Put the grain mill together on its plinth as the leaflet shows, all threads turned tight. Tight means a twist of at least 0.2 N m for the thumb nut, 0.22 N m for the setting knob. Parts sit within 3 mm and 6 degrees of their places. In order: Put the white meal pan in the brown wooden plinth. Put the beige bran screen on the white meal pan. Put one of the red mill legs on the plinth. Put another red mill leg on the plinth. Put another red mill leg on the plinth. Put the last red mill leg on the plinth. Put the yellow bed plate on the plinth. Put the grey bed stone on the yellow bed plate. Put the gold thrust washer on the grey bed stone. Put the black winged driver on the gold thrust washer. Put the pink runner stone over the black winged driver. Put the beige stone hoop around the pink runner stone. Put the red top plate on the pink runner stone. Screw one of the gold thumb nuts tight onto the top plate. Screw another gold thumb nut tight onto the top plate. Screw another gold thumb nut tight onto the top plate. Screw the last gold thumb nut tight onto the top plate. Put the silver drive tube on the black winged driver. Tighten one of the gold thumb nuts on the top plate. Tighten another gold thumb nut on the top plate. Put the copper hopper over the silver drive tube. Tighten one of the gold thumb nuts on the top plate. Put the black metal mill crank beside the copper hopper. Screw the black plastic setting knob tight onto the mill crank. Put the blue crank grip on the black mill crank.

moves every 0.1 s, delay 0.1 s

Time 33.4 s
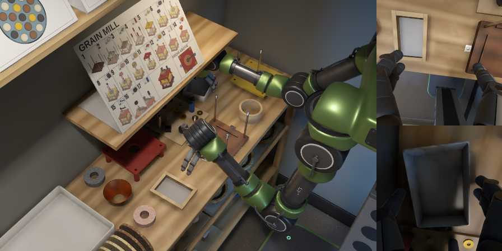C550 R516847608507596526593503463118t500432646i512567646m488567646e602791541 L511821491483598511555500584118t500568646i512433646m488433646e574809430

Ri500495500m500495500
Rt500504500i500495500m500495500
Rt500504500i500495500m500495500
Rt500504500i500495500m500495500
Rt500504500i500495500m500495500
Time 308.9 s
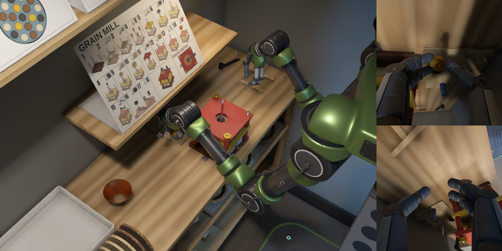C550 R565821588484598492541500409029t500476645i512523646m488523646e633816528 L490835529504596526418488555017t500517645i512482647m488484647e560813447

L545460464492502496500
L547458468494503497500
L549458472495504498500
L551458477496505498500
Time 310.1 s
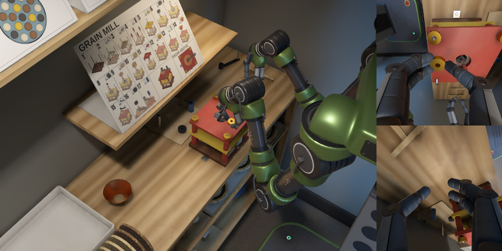C550 R565821588484598493541500409029t500476645i512523646m488523646e633816528 L545802520509599512428499569017t500517645i512482647m488484647e573814453

L538507549500504499500
L527515540500503499500
L517519527500502499500
L508516512
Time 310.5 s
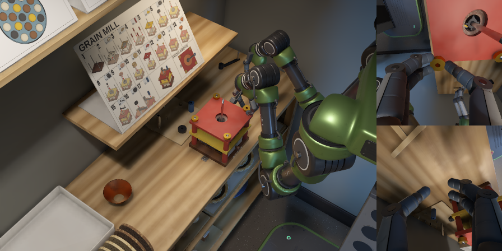C550 R565821588484598493541500409029t500476645i512523646m488523646e633816528 L556804534510599511431500572017t500517645i512482647m488484647e576812459

hold
hold
hold
hold
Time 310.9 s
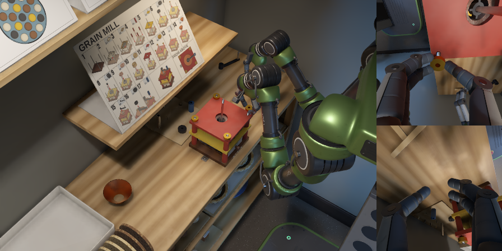C550 R565821588484598493541500409029t500476645i512523646m488523646e633816528 L558808537511599511431500573017t500517645i512482647m488484647e577812458

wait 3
L500499498
hold
Lt500488496i500514495
hold
hold
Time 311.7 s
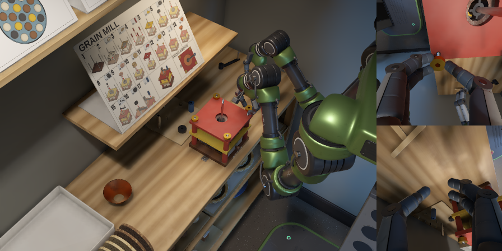C550 R565821588484598492541500409029t500476645i512523646m488523646e633816528 L558808537511599511431500573017t500517645i512483646m488484646e577812458

L500500499499500500500
L500501499497500500500
L500503500496500500500
L501505500
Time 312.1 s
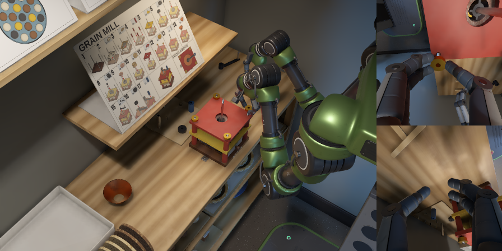C550 R565821588484598493541500409029t500476645i512523646m488523646e633816528 L557808537511599509431501572017t500518645i512483646m488484646e577812458

L501506499
L501507499
L500507498
L500507498
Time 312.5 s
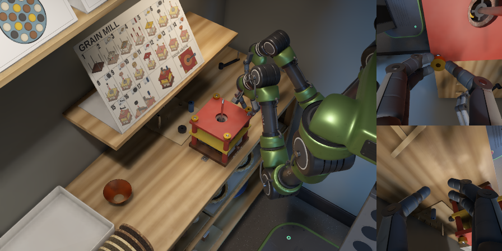C550 R565821588484598492541500409029t500476645i512523646m488523646e633816528 L558811537511599507431503572017t500518645i512483646m488484646e577812458

L500507499
L500506499
L500504499
hold
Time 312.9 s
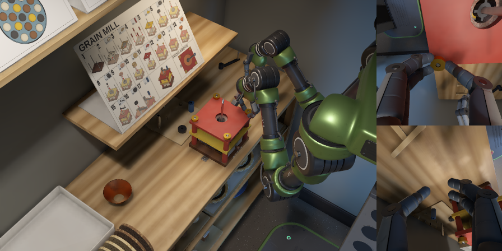C550 R565821588484598492541500409029t500476645i512523646m488523646e633816528 L558813537511599507431503572017t500518645i512483646m488484646e577813457

R500499499
hold
hold
L500499499
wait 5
Lt500493498i500507498m500506498
Lt500501500i500501500m500501500
Lt500502500i500499500m500499500
Lt500503500i500498500m500497500
Lt500503500i500497500m500497500
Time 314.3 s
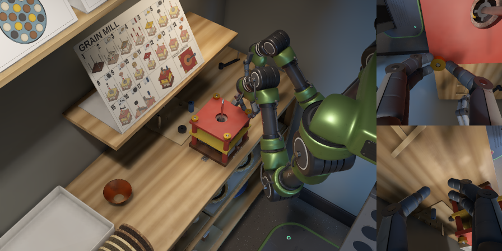C550 R565821588484598493541500409029t500476645i512523646m488523646e633816528 L558813537511599507431503572020t500519645i512482647m488483647e577813457

hold
Lt500501500
Lm500498500
L501501498498500504500
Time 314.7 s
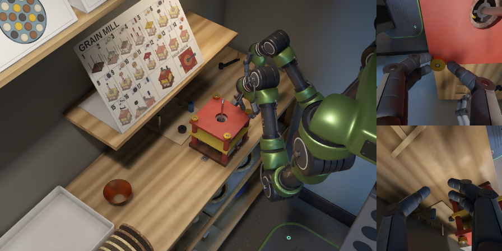C550 R565821588484598492541500409029t500476645i512523646m488523646e633816528 L558813538511599507431503572026t500522645i512479647m488480647e577813457

L501502498495500510500t500501500
L504502495494500512500
L510500490495500509500
L517500494
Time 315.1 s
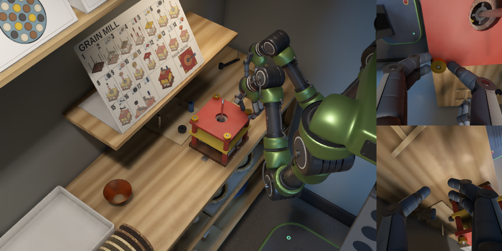C550 R565821588484598492541500409029t500476645i512523646m488523646e633816528 L558814537502600502431500572027t500523645i512479647m488478647e579813457

L523500507
L520500521t500495499
L506499530t500492499
L487499522
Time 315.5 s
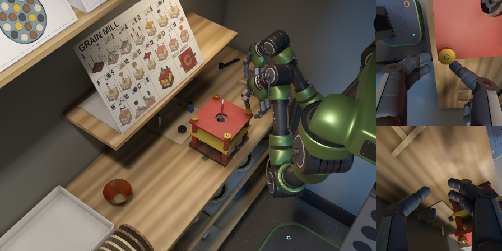C550 R565821588484598493541500409029t500476645i512523646m488523646e633816528 L564814540499600500431499572029t500524646i512479647m488478647e582812459

L471499501t500499500
L463500479t500501500
L459500465i500503499
L471500463i500513497
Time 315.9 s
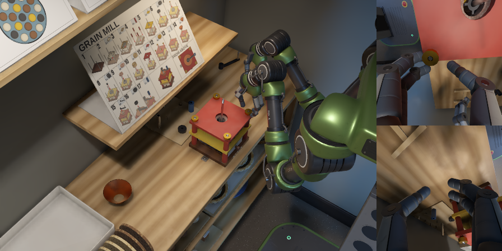C550 R566821588484598492541500409029t500476645i512523646m488523646e633816528 L556813541500600500431500572033t500522645i512468649m488477647e579811462

L492501465i500510497m500509498
L517501479i500503499m500511497
L532500498i500500501m500504499
L536499516i500498501m500501500
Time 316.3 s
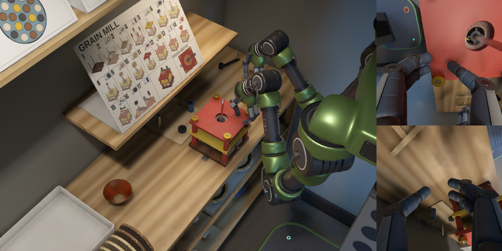C550 R565821588484598493541500409029t500476645i512523646m488523646e633816528 L554814531500600501431500572026t500523645i512480646m488479646e578814454

L535499526m500499501
L525499532
L508500534t500491498
L488499523
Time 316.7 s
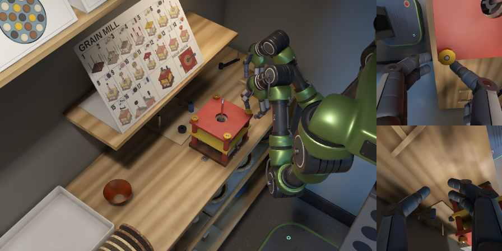C550 R565821588484598493541500409029t500476645i512523646m488523646e633816528 L564814540499600500431500572030t500525646i512478647m488478647e582812459

L472499501t500499500
L463500479
L459500465i500503499
L470500463i500512498
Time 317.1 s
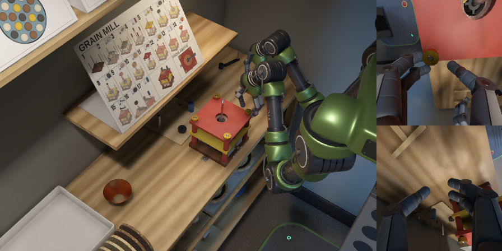C550 R566821588484598492541500409029t500476645i512523646m488523646e633816528 L556814541500600500431500572033t500523645i512468648m488477647e579811462

L492500465i500510498m500509498
L516500479i500503499m500511497
L532500498m500504499
L536499515i500499501m500501500
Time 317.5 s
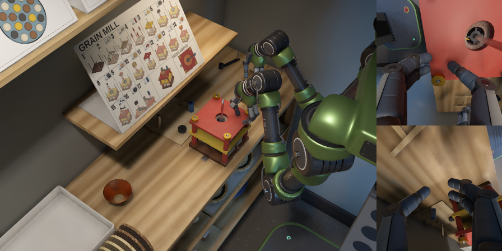C550 R565821588484598493541500409029t500476645i512523646m488523646e633816528 L554814531500600501431500572026t500523646i512480646m488479646e578814454

L535499526i500499501m500499501
L525499532m500499500
L509500535t500491498
L488499523
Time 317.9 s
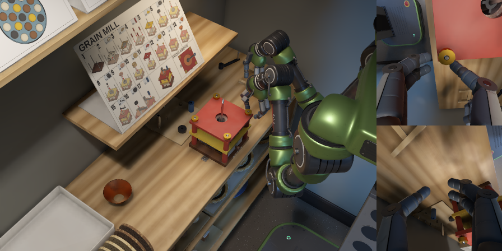C550 R565821588484598493541500409029t500476645i512523646m488523646e633816528 L564814540499600500431500572029t500525646i512478647m488479647e582812459

L472499501t500499500
L463500478
L459500465
L470501463i500512497
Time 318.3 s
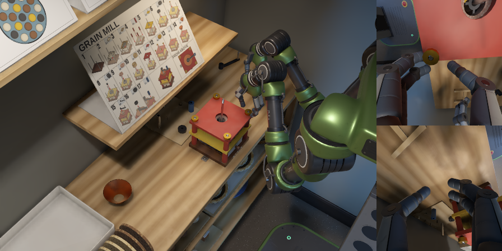C550 R566821588484598492541500409029t500476645i512523646m488523646e633816528 L557814541500600500431500572033t500523646i512468649m488477647e579811462

L492501465i500509498m500508499
L516501479i500502499m500511498
L532499498m500504500
L536499516m500501500
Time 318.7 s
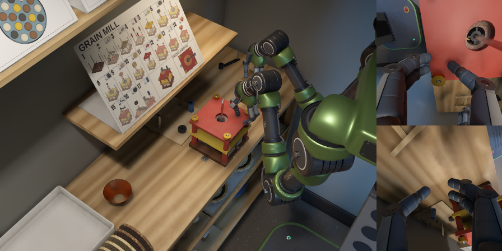C550 R565821588484598493541500409029t500476645i512523646m488523646e633816528 L555814531500600501431499572027t500523646i512479646m488479646e579814453

L535499526m500499500
L525500532t500497499
L508500534t500491498
L488499523
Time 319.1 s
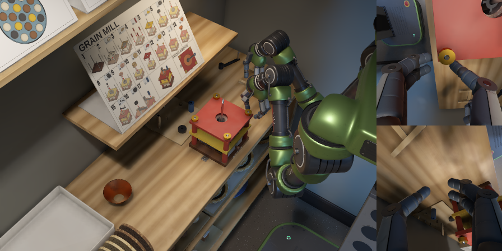C550 R565821588484598493541500409029t500476645i512523646m488523646e633816528 L564814541499600500431500572028t500524646i512479646m488478646e582811461

L471499501t500499499
L463500479t500501500
L459500465
L470500462i500512498
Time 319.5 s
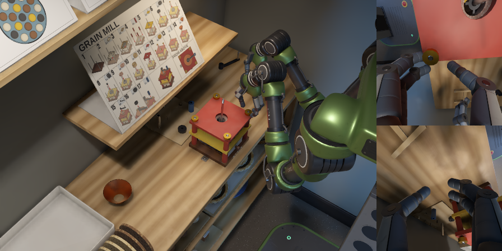C550 R566821588484598492541500409029t500476645i512523646m488523646e633816528 L556814541500600500431500572033t500523645i512468648m488477647e579811462

L492501465i500510499m500508499
L516500479i500503500m500511498
L532500498i500500501m500504499
L536498516i500499500m500501500
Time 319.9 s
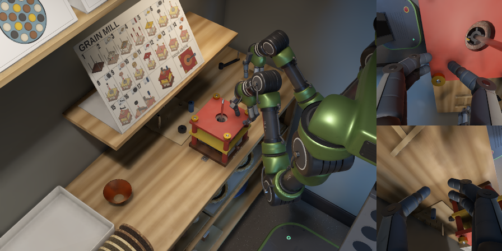C550 R565821588484598493541500409029t500476645i512523646m488523646e633816528 L554814531500600501431500572027t500523645i512480646m488479646e578814454

L535499526i500499500
L525499532t500497500
L508500534t500491499
L488499523t500494499
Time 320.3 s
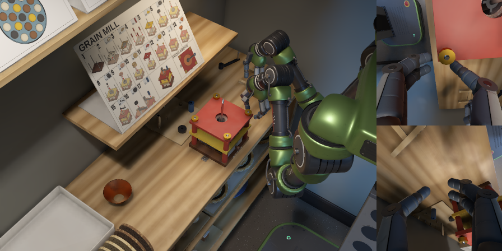C550 R565821588484598493541500409029t500476645i512523646m488523646e633816528 L564814540499600500431500572030t500525646i512479647m488479647e582812458

L472499501t500498500
L463500479t500501500
L459500465t500501500
L470501463i500512498
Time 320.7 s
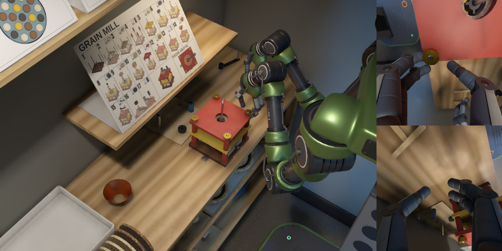C550 R566821588484598492541500409029t500476645i512523646m488523646e633816528 L557814541500600500431500572033t500522646i512468648m488477647e579811462

L492501465i500510498
L516501479i500503500m500511498
L532499498i500499500m500504499
L530499510i500498500m500501500
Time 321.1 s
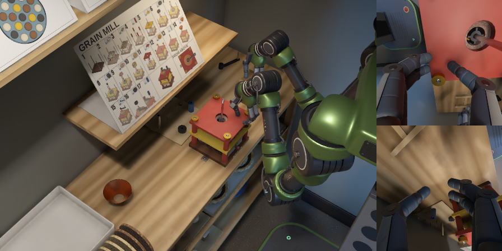C550 R565821588484598493541500409029t500476645i512523646m488523646e633816528 L554814531500600501431499572026t500523646i512480646m488479647e578814454

L520499510i500499500m500499500
hold
L506500501t500493498
Lt500491498
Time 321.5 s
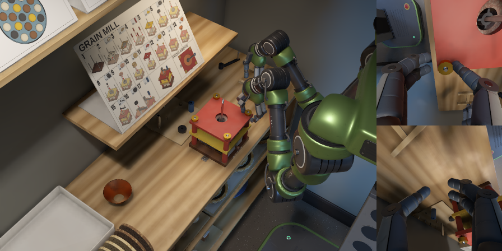C550 R565821588484598492541500409029t500476645i512523646m488523646e633816528 L559814534499600500431499572034t500530647i512478646m488479647e581813455

Lt500489498
Lt500488497
Lt500486497
Lt500485497
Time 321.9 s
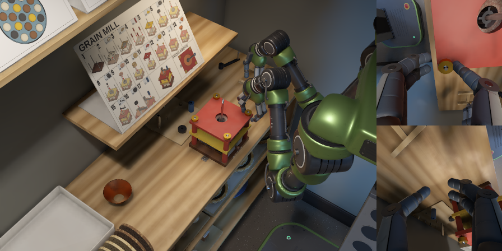C550 R565821588484598492541500409029t500476645i512523646m488523646e633816528 L560814535499600501431499572035t500530647i512478646m488479647e581813455

L508500503t500484496
L518500513t500483496
L518500524t500482495
L507499531t500482495
L487499522t500489497
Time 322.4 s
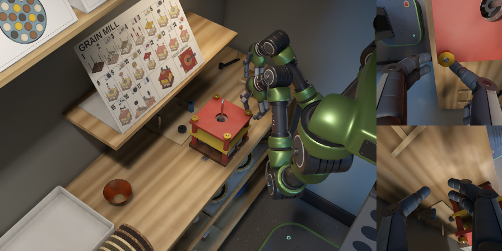C550 R565821588484598493541500409029t500476645i512523646m488523646e633816528 L563814539499600500431499572025t500521645i512478646m488479647e582812458

L471499501t500505502
L462500479t500510503
L459500465t500510503
L470500462i500513498
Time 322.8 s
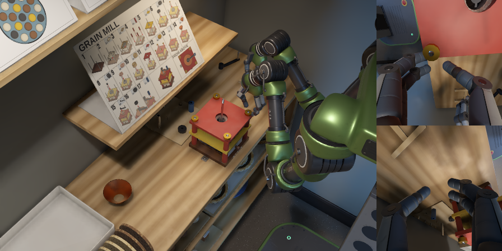C550 R566821588484598492541500409029t500476645i512523646m488523646e633816528 L558814542500600500431500572027t500517644i512467648m488479647e579811461

L492500464t500503501i500511498
L516500479i500503499m500511497
L532500499m500504499
L531499510i500498500m500501500
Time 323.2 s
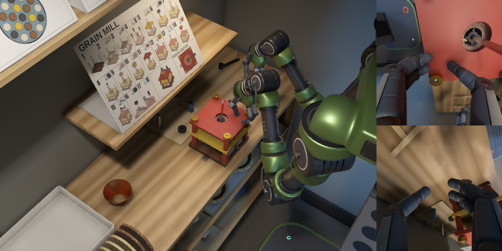C550 R565821588484598493541500409029t500476645i512523646m488523646e633816528 L553814531500600501431500572027t500522646i512480646m488478646e578814453

L520499511
L510499506
Lt500496499
Lt500495498
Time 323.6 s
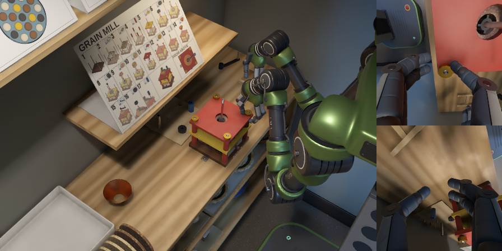C550 R564821588484598493541500409029t500476645i512523646m488523646e633816528 L558814533499600500430499571031t500527646i512478646m488479646e580814455

Lt500494498
Lt500493498
L507499504t500491498
L503499508t500490498
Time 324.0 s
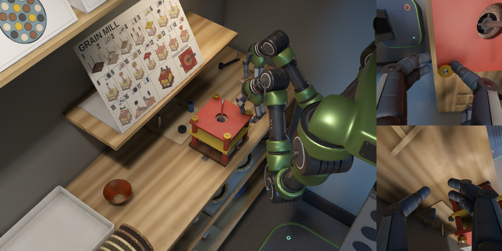C550 R565821588484598493541500409029t500476645i512523646m488523646e633816528 L559814533499600500430499571032t500528646i512478646m488479646e581814455

L499499512501501499500t500489498
L499499511501491500500
L501499507502480501500t500491497
L501500502502470502500t500493498
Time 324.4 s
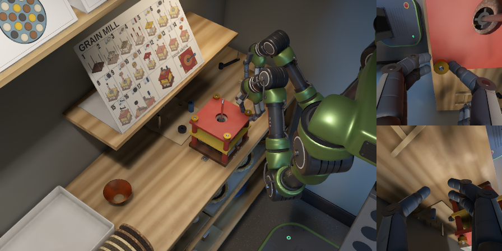C550 R565821588484598493541500409029t500476645i512523646m488523646e633816528 L558814536500600501428499570027t500522645i512478646m488479646e580813457

L500500499502466502500
L500499498502465502500t500496499
L501499497501467503500t500499500i500503500m500504500
L501499497501476502500t500501500i500504500
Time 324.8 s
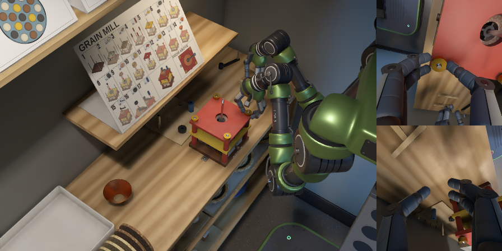C550 R565821588484598492541500409029t500476645i512523646m488523646e633816528 L558814537497600502407496536024t500520645i512478646m488479646e582811462

Lt500502500m500500501
Li500504501m500500499
Lt500501500i500504500m500500499
Li500505500
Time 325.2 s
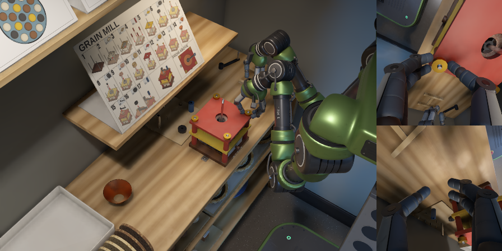C550 R565821588484598493541500409029t500476645i512523646m488523646e633816528 L558814537495600502402494520024t500522645i512482646m488479647e582811463

Li500505500
Li500505500m500500501
Lt500497499i500503498m500503499
Lt500487495i500510495m500511496
Lt500476490i500518491m500519493
